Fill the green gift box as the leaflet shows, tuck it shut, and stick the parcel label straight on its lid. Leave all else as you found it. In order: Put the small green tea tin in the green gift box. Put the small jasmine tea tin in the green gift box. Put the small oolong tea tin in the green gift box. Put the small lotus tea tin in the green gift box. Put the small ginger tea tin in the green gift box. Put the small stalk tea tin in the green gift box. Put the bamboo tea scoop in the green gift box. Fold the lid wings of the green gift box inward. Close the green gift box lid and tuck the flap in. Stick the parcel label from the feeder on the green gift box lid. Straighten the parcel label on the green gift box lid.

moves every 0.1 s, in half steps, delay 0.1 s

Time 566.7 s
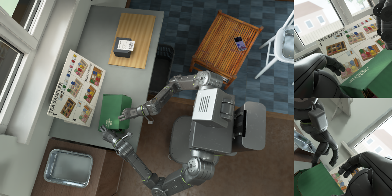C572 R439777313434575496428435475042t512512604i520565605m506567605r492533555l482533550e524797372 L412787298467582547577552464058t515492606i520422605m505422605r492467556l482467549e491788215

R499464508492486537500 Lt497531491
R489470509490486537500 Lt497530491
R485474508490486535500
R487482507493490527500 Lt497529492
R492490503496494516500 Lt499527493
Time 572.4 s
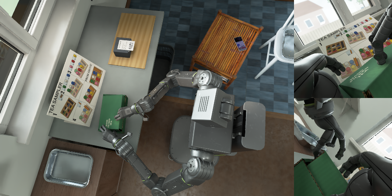C572 R431786315444583496422446469042t513512605i520567605m506567605r492533555l482533550e518791378 L412787297467582546578551464072t512506601i520422605m505422605r492467556l482467549e491787214

R502502500 L501486490
R504504500i500494499 L501486494t501495503
R504508500 Lt502492504
R506516501 Lt502492504
R506522501 Lt501495502
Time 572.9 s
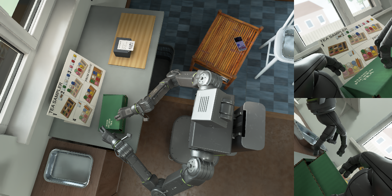C572 R432787315445583496422446469041t513512605i520565605m506567605r492533555l482533550e519791378 L412785296467582547578552464068t512502604i520422605m505422605r492467556l482467549e491786213

R504526500i500497500
R504526500
R502528500i500498500 L502500500
R502528502
R500524502i500499500
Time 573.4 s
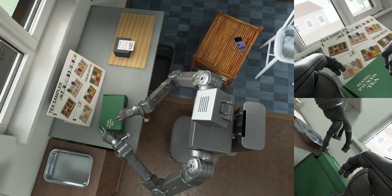C572 R432793315444583496422446469041t513512605i520564605m506567605r492533555l482533550e522793378 L412785296467582547578552464066t513500605i520422605m505422605r492467556l482467549e491786213

R500522502i500500501
R498518500i500501500
R498514500i500501500
R500510500i500501500
R500504500
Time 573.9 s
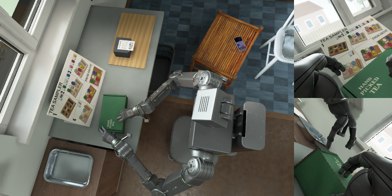C572 R432796315444583496422446469042t513512605i520566605m506567605r492533555l482533550e523794377 L412785296467582547578552464066t513500605i520422605m505422605r492467556l482467549e491786213

Ri500501500
hold
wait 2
R507482507t500497500i501503501m500503500 L506490499498500500500
R514462516t500493500i501508501m500507500 L510484499496502500500
R525448545497502508500i500507500 L514478497494502499500
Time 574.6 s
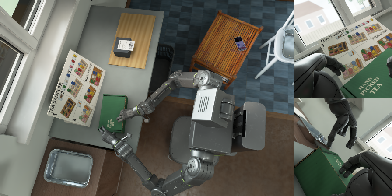C572 R432795316445583496422446469045t513511605i520568606m506568605r492533555l482533550e523794379 L412785296467582546578551464066t513500605i520422605m505422605r492467556l482467549e490786213

R534450576495502514500e543482569 L516476498494504499500
R541458603490502519500e571478588 L516476500494504499500
R542466617490504521500e589470594 L516478502492504499500
R541472623490504521500i500499500e601466589 L514484503490506497500
R541474625490504521500 L516488504490506497500
